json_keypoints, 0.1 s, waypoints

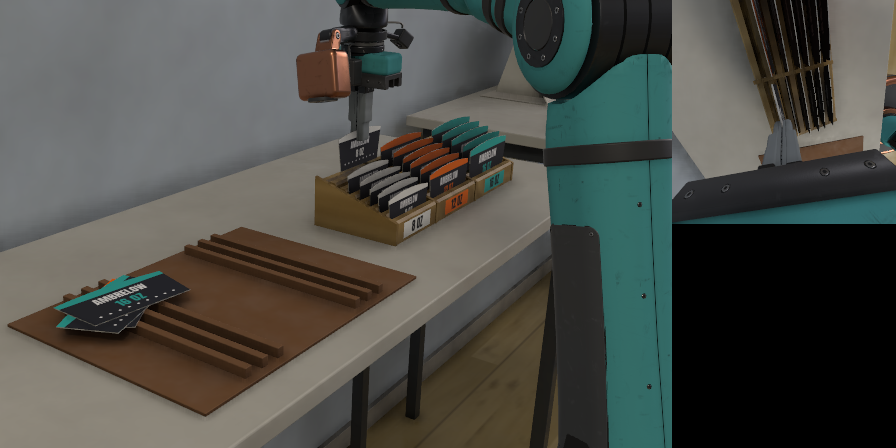R 602 -459 135, 0 0 -100, -100 6 0, 0. Camera 16 602 430, 48 -81 -34, -86 -51 2
{"arm": {"points": [602.3, -458.9, 255.4, 611.8, -459.3, 135.4, 591.8, -458.0, 135.5]}}

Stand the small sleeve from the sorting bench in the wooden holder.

{"arm": {"points": [601.7, -458.9, 230.4, 611.8, -459.3, 110.4, 591.8, -458.0, 110.4]}}
